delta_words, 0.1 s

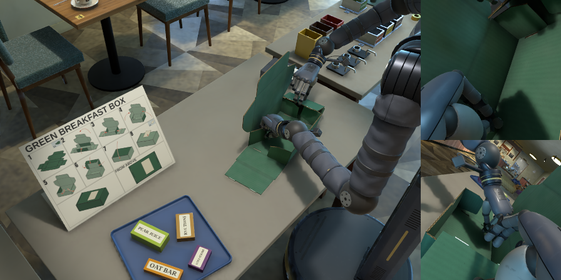R 348 969 1145, -23 92 -33, -54 -40 -74, 53, tips 15 12 124, 24 80 126, 6 79 125, -10 40 66, -21 39 59. L 215 1041 1024, -30 93 20, 13 25 -96, 0, tips 8 -43 121, 20 -36 120, 3 -54 126, -10 -44 56, -22 -42 51. Base. Camera 1071, 0 72 69, 100 0 0

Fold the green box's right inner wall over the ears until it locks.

R left 9 down 24 near 12 tipaway 3 tipright 2 close 15t500505500i500495500m500495500r500500499l499500500 L right 2 down 11 near 2 tipright 1 open 1t509476489i499504498m503516491r500501500l501501501 B500500500
